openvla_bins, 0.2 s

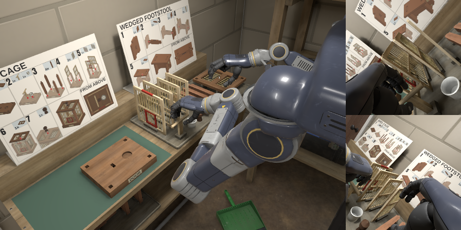R 180 -139 1080, -50 65 58, -86 -46 -22, 54, tips 15 13 124, 24 81 125, 6 81 125, -10 40 66, -21 39 60. L 35 12 1050, -43 66 62, 69 68 -25, 26, tips 15 -26 124, 21 -67 125, 4 -67 125, -12 -68 122, -28 -70 109. Base. Camera 751, -5 -79 -61

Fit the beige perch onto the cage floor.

128 128 128 128 128 128 143 128 128 128 128 128 128 128 128 128 128 128 128 128 128 128 126 132 131 128 128 128 70 128 128 128 128 128 128 128 128 128 128 128 128 128 128 128 128 128 128
